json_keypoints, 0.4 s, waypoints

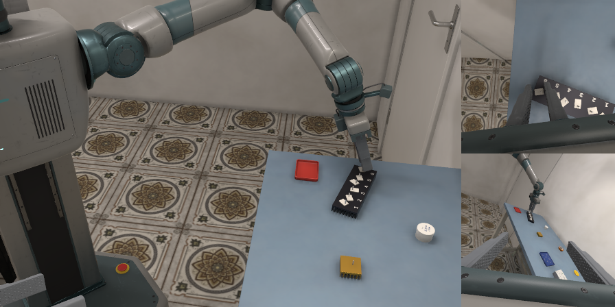R 614 -101 264, -9 97 -23, 88 18 43, 128. L 464 709 46, 19 28 -94, 83 -56 0, 27. Camera 1089 -144 792, -67 46 -58, 57 82 0
{"right": {"points": [625.1, -217.7, 291.4, 549.0, -114.8, 232.4, 679.7, -87.9, 296.3]}, "left": {"points": [440.8, 675.8, 159.3, 483.2, 696.1, 46.4, 444.1, 722.3, 46.2]}}

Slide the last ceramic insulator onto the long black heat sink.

{"right": {"points": [625.1, -218.1, 291.3, 549.0, -115.1, 232.3, 679.7, -88.2, 296.3]}, "left": {"points": [418.1, 673.7, 224.0, 479.6, 681.0, 111.1, 402.1, 732.9, 110.8]}}
